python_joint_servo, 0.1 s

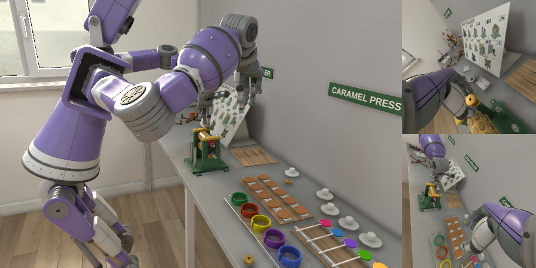R joints 86 82 -33 106 105 -86 -14, 422 -349 394, 1 -1 -100, 76 64 0, 37, tips 15 21 124, 23 73 125, 6 73 125, -10 40 66. L joints 118 19 -111 96 77 -103 151, 493 112 179, 0 0 -100, -25 -97 0, 34, tips 15 -22 124, 24 -71 125, 7 -71 125, -10 -40 66. Torso joints 472. Base. Camera 29 -1044 592, 33 88 -35, 94 -35 1
right.servo_j([1.495, 1.426, -0.577, 1.848, 1.834, -1.494, -0.244])
right.gripper.move(0.037)
right.move_thumb(0.015, 0.021, 0.124)
right.move_index(0.023, 0.073, 0.125)
right.move_middle(0.006, 0.073, 0.125)
right.move_ring(-0.010, 0.040, 0.066)
left.servo_j([2.061, 0.339, -1.937, 1.680, 1.349, -1.802, 2.642])
left.gripper.move(0.034)
left.move_thumb(0.015, -0.022, 0.124)
left.move_index(0.024, -0.071, 0.125)
left.move_middle(0.007, -0.071, 0.125)
left.move_ring(-0.010, -0.040, 0.066)
torso.move(0.472)
base.move(0.000, 0.000, 0.000)

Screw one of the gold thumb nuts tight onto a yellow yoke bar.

right.servo_j([1.493, 1.427, -0.578, 1.849, 1.834, -1.492, -0.244])
right.move_middle(0.006, 0.074, 0.125)
left.servo_j([2.082, 0.287, -1.987, 1.592, 1.460, -1.800, 2.742])
left.gripper.move(0.033)
left.move_index(0.024, -0.070, 0.125)
